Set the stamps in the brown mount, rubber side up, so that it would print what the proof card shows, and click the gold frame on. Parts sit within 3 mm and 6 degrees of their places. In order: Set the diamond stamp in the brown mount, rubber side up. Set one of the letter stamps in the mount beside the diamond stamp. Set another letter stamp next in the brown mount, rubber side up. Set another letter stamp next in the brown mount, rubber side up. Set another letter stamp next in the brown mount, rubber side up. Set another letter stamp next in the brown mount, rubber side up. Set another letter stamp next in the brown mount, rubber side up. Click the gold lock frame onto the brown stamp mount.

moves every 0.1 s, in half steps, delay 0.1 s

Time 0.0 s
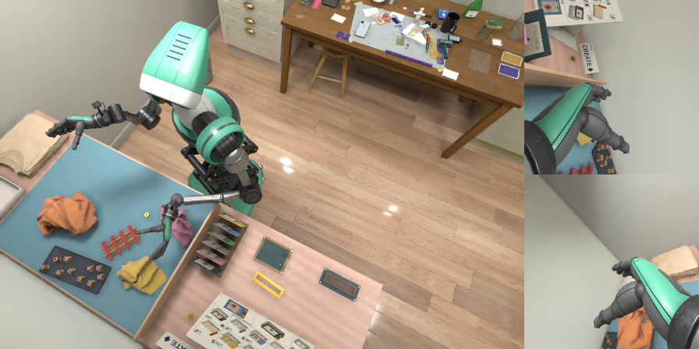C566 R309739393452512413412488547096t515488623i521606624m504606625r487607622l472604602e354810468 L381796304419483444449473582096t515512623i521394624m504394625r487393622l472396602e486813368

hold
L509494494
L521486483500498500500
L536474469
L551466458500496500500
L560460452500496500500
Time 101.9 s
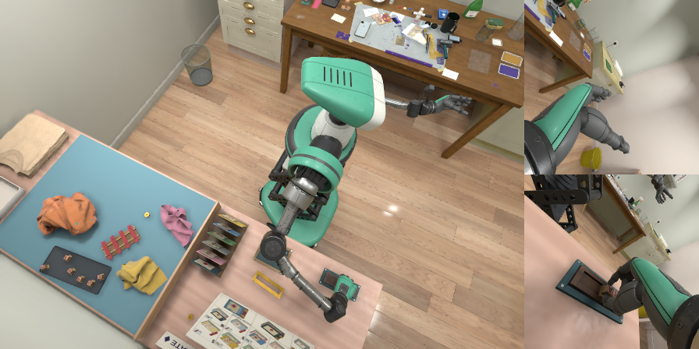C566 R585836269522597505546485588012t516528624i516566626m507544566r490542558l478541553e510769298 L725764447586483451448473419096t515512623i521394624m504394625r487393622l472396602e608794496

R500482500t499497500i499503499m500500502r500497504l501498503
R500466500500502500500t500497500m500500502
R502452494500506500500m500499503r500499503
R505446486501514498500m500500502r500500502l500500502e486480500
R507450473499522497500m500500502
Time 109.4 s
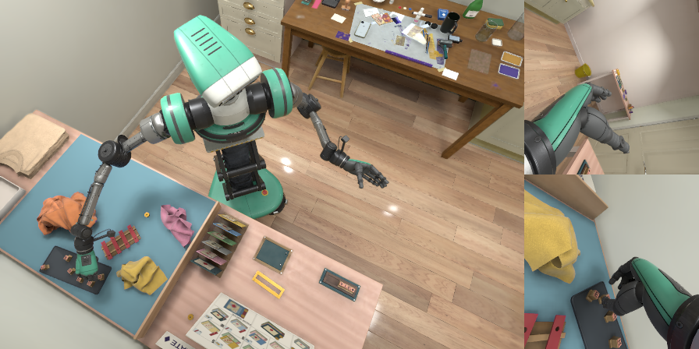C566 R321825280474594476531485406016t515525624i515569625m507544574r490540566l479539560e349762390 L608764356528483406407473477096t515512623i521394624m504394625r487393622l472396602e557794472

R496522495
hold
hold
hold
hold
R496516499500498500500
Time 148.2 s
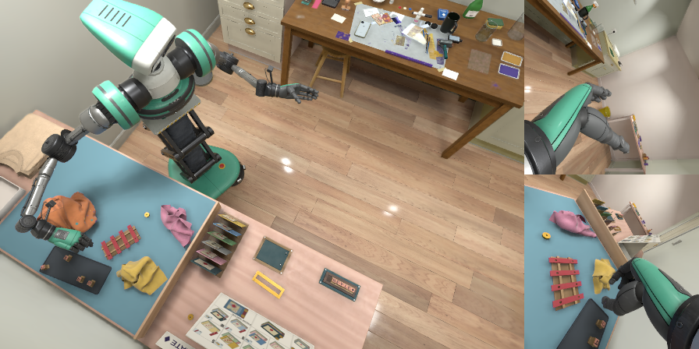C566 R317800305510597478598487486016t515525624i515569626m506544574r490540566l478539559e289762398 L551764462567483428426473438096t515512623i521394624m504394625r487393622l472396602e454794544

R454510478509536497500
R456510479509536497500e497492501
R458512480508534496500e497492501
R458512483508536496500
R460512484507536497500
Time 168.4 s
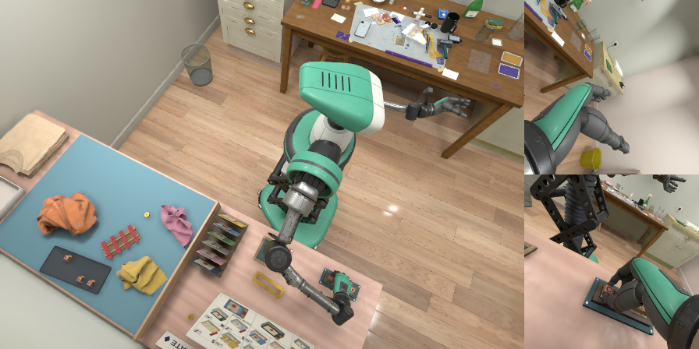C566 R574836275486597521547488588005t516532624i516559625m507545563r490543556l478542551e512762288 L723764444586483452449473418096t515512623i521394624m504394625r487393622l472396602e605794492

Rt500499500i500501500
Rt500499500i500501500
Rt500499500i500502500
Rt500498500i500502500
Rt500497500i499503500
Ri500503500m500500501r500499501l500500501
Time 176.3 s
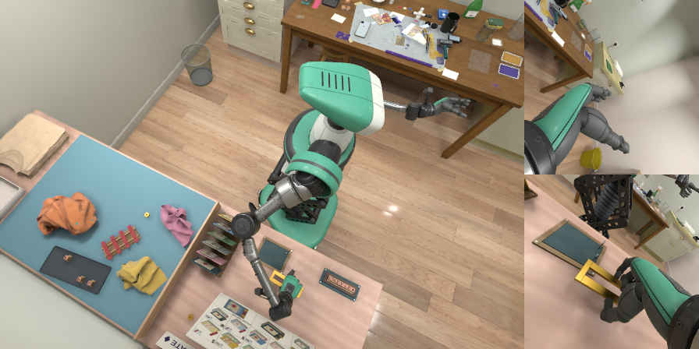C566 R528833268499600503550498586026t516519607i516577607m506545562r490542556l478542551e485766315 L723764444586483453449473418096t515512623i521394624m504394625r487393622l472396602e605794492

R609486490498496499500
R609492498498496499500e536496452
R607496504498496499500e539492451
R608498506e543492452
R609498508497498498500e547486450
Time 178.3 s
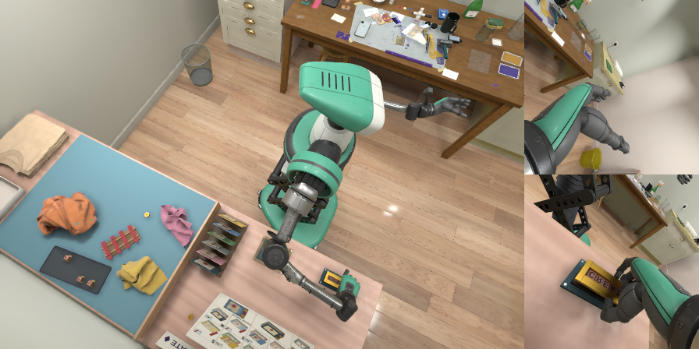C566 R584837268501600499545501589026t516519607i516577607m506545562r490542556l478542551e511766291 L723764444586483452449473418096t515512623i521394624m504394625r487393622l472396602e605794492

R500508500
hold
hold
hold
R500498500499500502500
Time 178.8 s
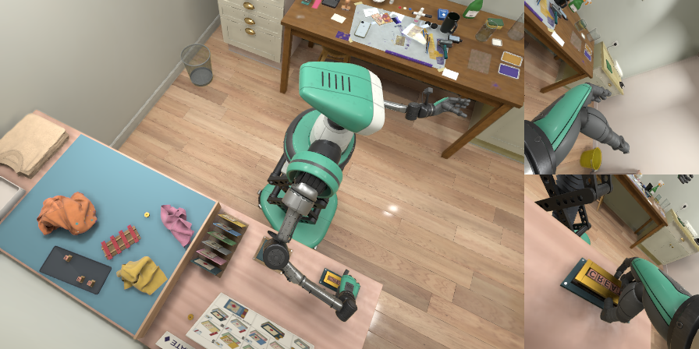C566 R584839268501600499545500589026t516519607i516577607m506545562r490542556l478542551e512767291 L723764444586483452449473418096t515512623i521394624m504394625r487393622l472396602e605794492

R500500500
R500504500502500501500
R499508502
R499510502502500501500
R499510502
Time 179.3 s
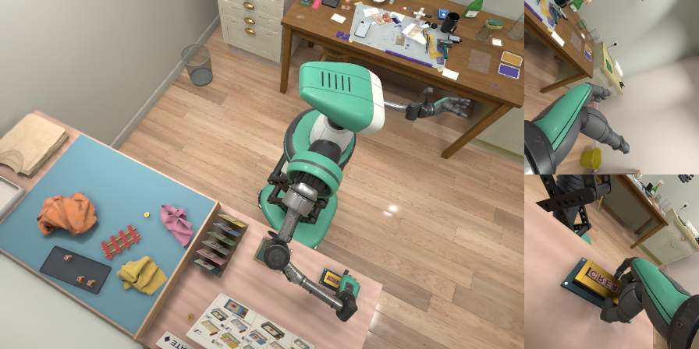C566 R584840269500600499545500589026t516519607i516577607m506545562r490542556l478542551e512767291 L723764444586483452449473418096t515512623i521394624m504394625r487393622l472396602e605794492

hold
R499502502
R497500501
hold
R500498500
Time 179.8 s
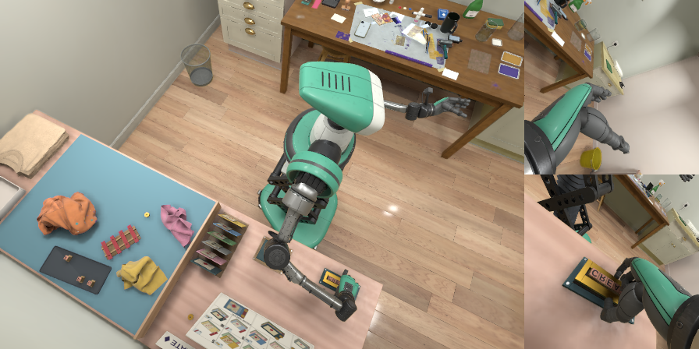C566 R584841269500600500545500589026t516519607i516577607m506545562r490542556l478542551e512768291 L723764444586483452449473418096t515512623i521394624m504394625r487393622l472396602e605794492

hold
Rt500515496i502486496
R500502500502502501500t501522492i504479492m500500501l500499500
R503504499t501523491i504478491
R503506499502500501500t502523491
R502508501i503477491
R499514502
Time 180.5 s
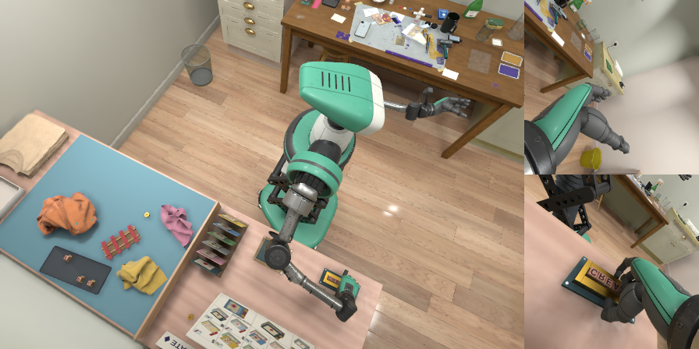C566 R584842269499600501545500589026t516520607i517577607m506545563r490543556l478541551e513769291 L723764444586483452449473418096t515512623i521394624m504394625r487393622l472396602e605794492

R499520502
R499524502
R499528502
hold
hold
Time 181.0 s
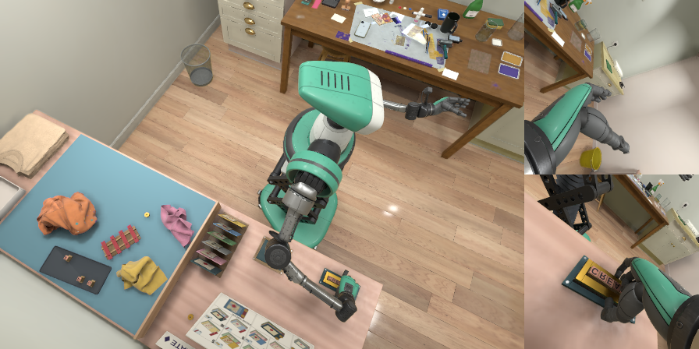C566 R584842268500600500545500589026t516520606i516578607m506545563r490543556l478541551e514770291 L722764445586482452449473418096t515512623i521394624m504394625r487393622l472396602e605794492

R498528503
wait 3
R499520504
R499514504
R501506503
R501498503
R501492503
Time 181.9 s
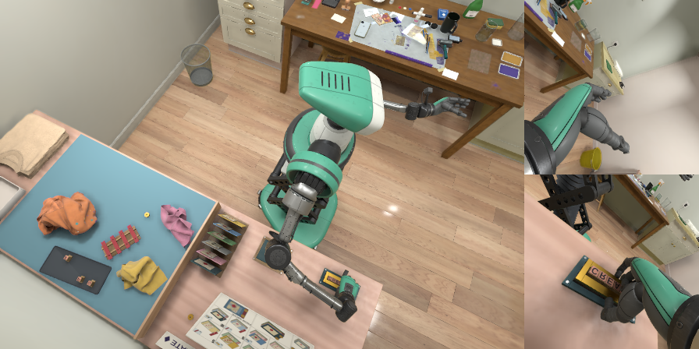C566 R584842268499600500545500589026t516520606i516578607m506545563r490543556l478541551e514769291 L723764445586483452449473418096t515512623i521394624m504394625r487393622l472396602e605794492

R501488503
R501488503
R501492503
hold
hold
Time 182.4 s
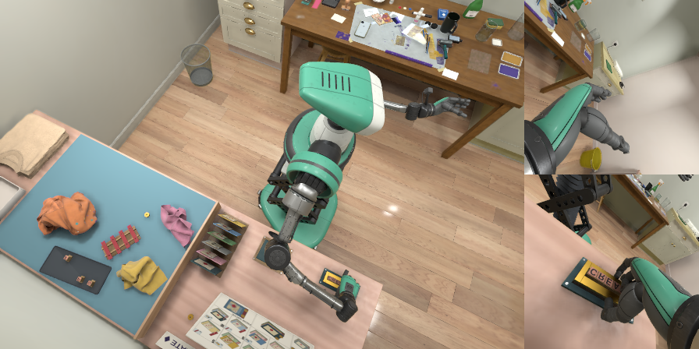C566 R584841269499600500545500589026t516520607i516577608m506545563r490543556l478541551e513768291 L723764444586483452449473418096t515512623i521394624m504394625r487393622l472396602e605794492

R501506503
R501514503t502518494i503482493m500500499
R501514503t501506498i501494498m500500499
Rt500499500i500500501m500500501
Rt500499500i500501500m500500501
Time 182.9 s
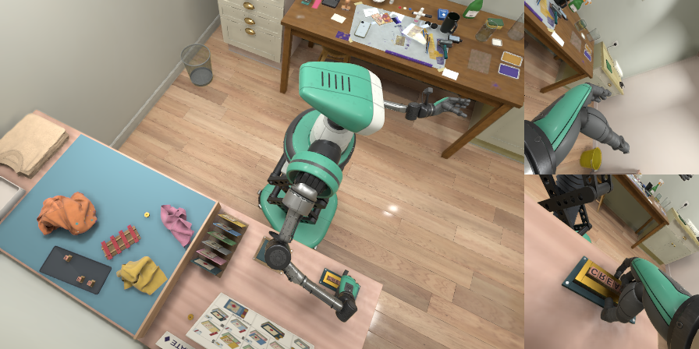C566 R584842269499600501545500589026t516520607i516577608m506545563r490543556l478541551e514769291 L723764444586482452449473418096t515512623i521394624m504394625r487393622l472396602e605794492

Rt499498500i499502501
Rt498498501i499503503
Rt497497501i499504505
Rt498497501i499502502
R498496499t501496502i500501501m500500501r500500501l500500501e498492496
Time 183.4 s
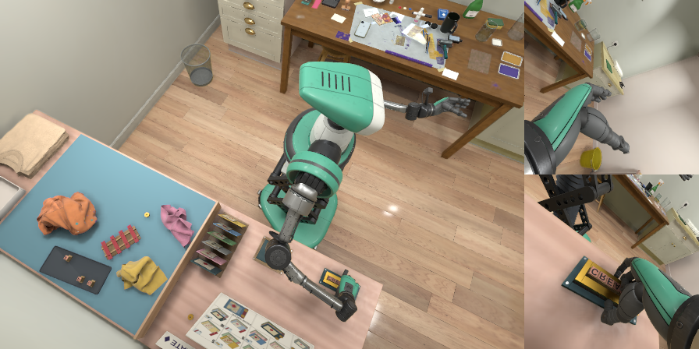C566 R584843269499600501545500589032t514516607i515581611m506545564r490543556l478541551e514770291 L723764444586483452449473418096t515512623i521394624m504394625r487393622l472396602e605794492

R498482499t501493509i500505508m500501504r500500503l501498503e493482493
R499462502498500499500t501490514i500511514m500500506r500499503l501497503
R494446515493500495500t499488513i500508511m500500506r500498507l500499502
R490434532487500494500t501492507i501505504m500499505l501499503e447464517
R484428547482500490500t502497502m500499504r500500504l500501504e434504549
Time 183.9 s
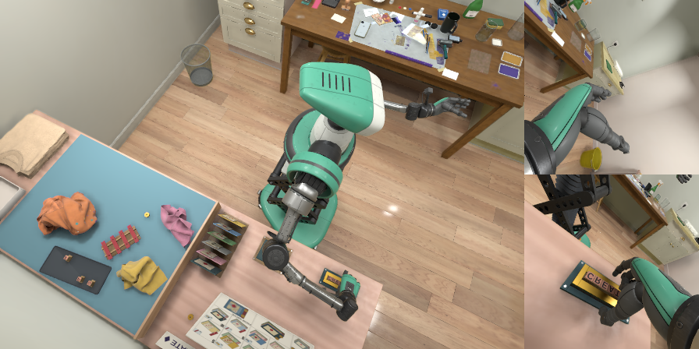C566 R584836270501600499545501589050t514503622i514593625m506545570r490541560l478539554e509764290 L723764444586483452449473418096t515512623i521394624m504394625r487393622l472396602e605794492

R478422553479500488500t502499501m500499503r500500502e430532573
R470426550478500490500r500500502l500500502
R470434547480500491500t499499500
R473448539483500493500l501500501
R478462531489500495500l501500501
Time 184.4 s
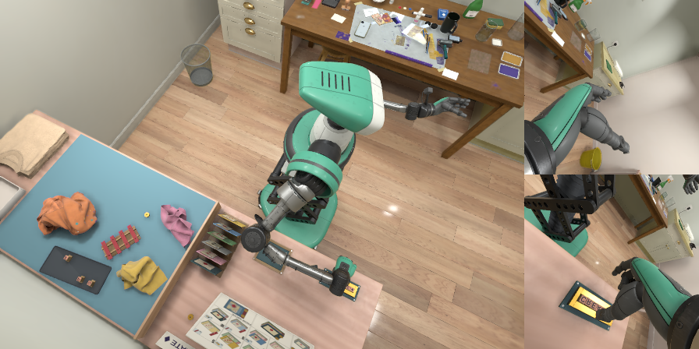C566 R578816282511597480546513588054t516499625i515594625m506543574r490540566l478539559e493768307 L723764445586482452449473418096t515512623i521394624m504394625r487393622l472396602e605794492

R487478518494500498500
hold
hold
hold
hold
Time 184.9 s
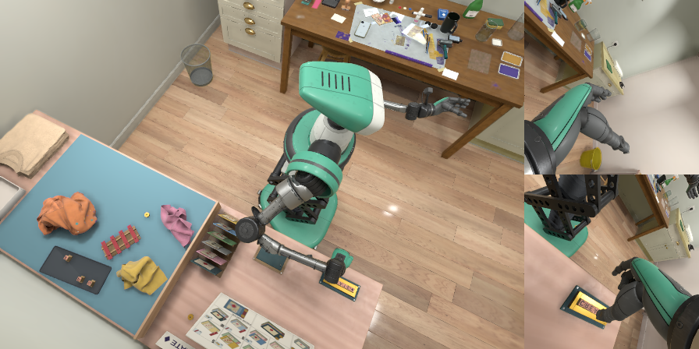C566 R575811286513596474546517587054t515499624i515594625m506543574r490541566l479539559e489769313 L723764444586483452449473418096t515512623i521394624m504394625r487393622l472396602e605794492

hold
hold
hold
hold
hold
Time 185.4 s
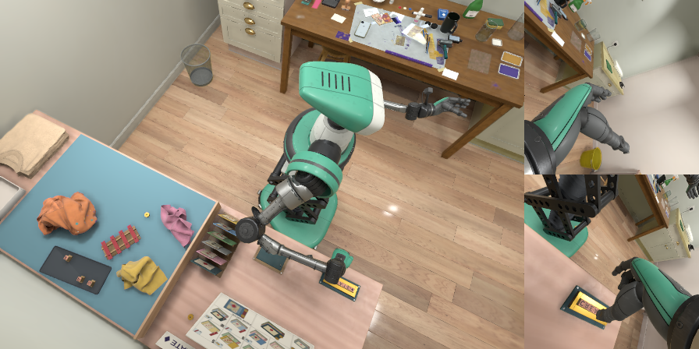C566 R575811286513596475546517587054t515499624i515594625m506543574r490541566l479539559e489769313 L723764444586483452449473418096t515512623i521394624m504394625r487393622l472396602e605794492

hold
hold
hold
hold
hold
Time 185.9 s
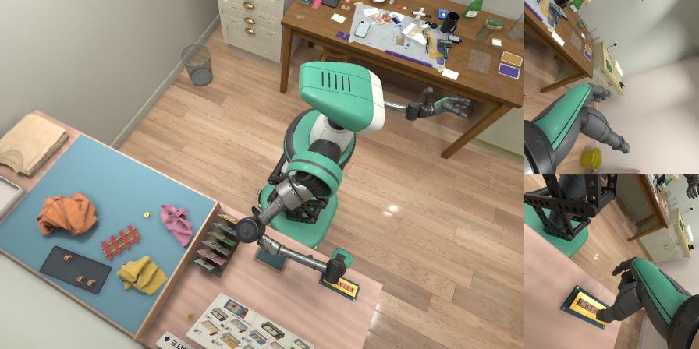C566 R575811286513596475546517587054t515499624i515594625m506543574r490541566l479539559e489769313 L723764444586483452449473418096t515512623i521394624m504394625r487393622l472396602e605794492

done
